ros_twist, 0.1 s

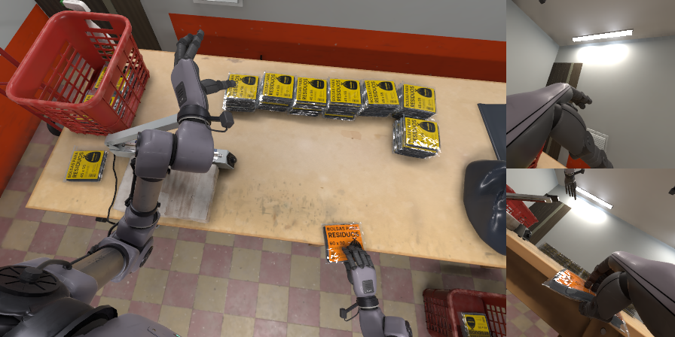R 365 -270 804, 67 43 -60, 51 33 80, 25, tips 15 26 125, 22 64 126, 5 67 126, -12 66 122, -32 66 110. L 540 274 1291, 94 -2 -34, -23 -77 -60, 96, tips 15 12 123, 26 -105 124, 5 -106 125, -16 -106 122, -40 -102 103. Base. Camera 211 24 1680, 33 15 -93, 43 -90 0

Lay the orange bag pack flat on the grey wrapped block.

right_twist: {linear: {x: 0.007, y: 0.003, z: 0.022}, angular: {x: 0.00, y: 0.00, z: 0.00}}
right_gripper: {position: 0.013}
right_thumb: {thumb_x: 0.000, thumb_y: 0.000, thumb_z: 0.000}
right_index: {index_x: -0.001, index_y: -0.009, index_z: 0.001}
right_middle: {middle_x: 0.000, middle_y: -0.016, middle_z: 0.005}
right_ring: {ring_x: -0.004, ring_y: -0.011, ring_z: 0.002}
right_little: {little_x: 0.004, little_y: -0.022, little_z: 0.000}
left_twist: {linear: {x: 0.000, y: 0.000, z: 0.000}, angular: {x: 0.00, y: 0.00, z: 0.00}}
left_gripper: {position: 0.096}
left_thumb: {thumb_x: 0.000, thumb_y: 0.000, thumb_z: 0.000}
left_index: {index_x: 0.000, index_y: 0.000, index_z: 0.000}
left_middle: {middle_x: 0.000, middle_y: 0.000, middle_z: 0.000}
left_ring: {ring_x: 0.000, ring_y: 0.000, ring_z: 0.000}
left_little: {little_x: 0.000, little_y: 0.000, little_z: 0.000}
cmd_vel: {linear: {x: 0.000, y: 0.000}, angular: {z: 0.00}}
